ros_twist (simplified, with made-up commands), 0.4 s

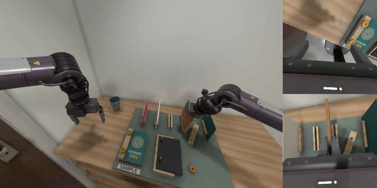R 546 -354 191, 56 -10 -82, -33 -94 -11, 7. L 481 199 264, 0 0 -100, 0 -100 0, 110. Base. Camera 143 -10 658, 80 -9 -60, -11 -99 0

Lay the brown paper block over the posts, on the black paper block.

right_twist: {linear: {x: -0.090, y: 0.065, z: 0.035}, angular: {x: 0.67, y: -0.21, z: -0.01}}
right_gripper: {position: 0.000}
left_twist: {linear: {x: 0.000, y: -0.001, z: 0.000}, angular: {x: 0.00, y: 0.00, z: 0.00}}
left_gripper: {position: 0.110}
cmd_vel: {linear: {x: 0.000, y: 0.000}, angular: {z: 0.000}}
